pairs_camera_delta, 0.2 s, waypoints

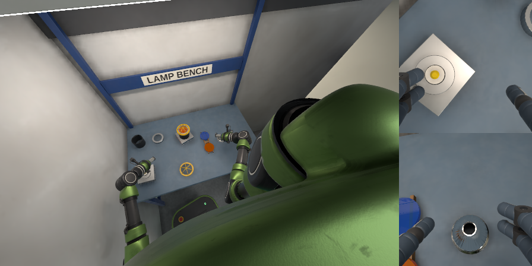R 176 0 1018, -13 -20 97, 98 -16 9, 75, tips 0 -46 145, 12 46 146, -12 46 146. L -331 212 848, -18 19 97, 63 -73 26, 98, tips 0 58 146, 12 -57 147, -12 -57 147. Base. Camera 953, 0 -53 -85

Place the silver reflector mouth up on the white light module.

R: position x=+0 y=+0 z=+0 rotation rx=+0.0 ry=+0.0 rz=+0.0 grip=+1 thumb thumb_x=+0 thumb_y=+0 thumb_z=+0 index index_x=+0 index_y=+0 index_z=+0 middle middle_x=+0 middle_y=+0 middle_z=+0 | L: position x=+25 y=-14 z=-2 rotation rx=+9.9 ry=-1.7 rz=+21.9 grip=+4 thumb thumb_x=+0 thumb_y=+2 thumb_z=+0 index index_x=+0 index_y=-2 index_z=+0 middle middle_x=+0 middle_y=-2 middle_z=+0 | base forward=+0 left=+0 turn_left=+0.0
